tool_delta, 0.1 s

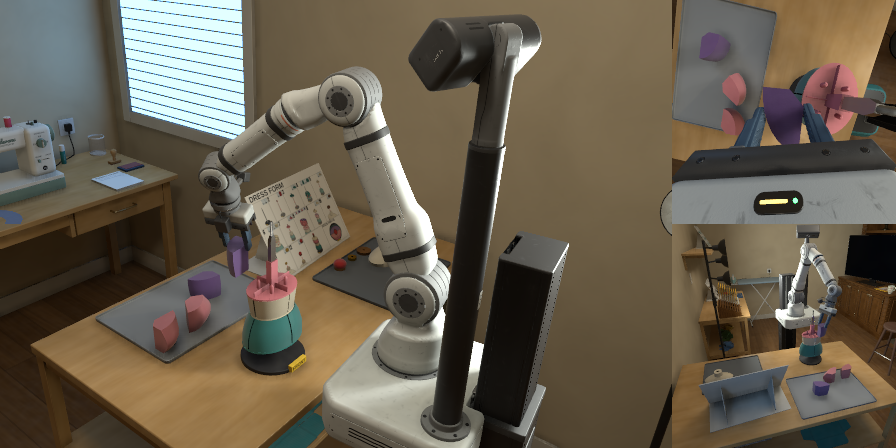R -219 658 1292, 11 94 32, 95 0 -32, 49. Base. Camera 977, 2 42 91, 100 -4 0

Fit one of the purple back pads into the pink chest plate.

R482538488497501508494 B500500500
